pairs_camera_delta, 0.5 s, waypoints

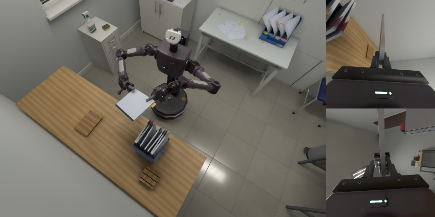R -230 -142 1343, 62 37 -69, 36 65 67, 36. L -108 -53 1202, -88 48 4, -38 -63 -68, 9. Base. Camera 2256, 3 -45 -89

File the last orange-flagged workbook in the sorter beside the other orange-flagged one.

R: position x=-20 y=-12 z=+23 rotation rx=-0.3 ry=+0.1 rz=+0.3 | L: position x=+5 y=-2 z=-6 rotation rx=-1.2 ry=-1.0 rz=-0.1 grip=-9 | base forward=+1 left=+0 turn_left=+0.0
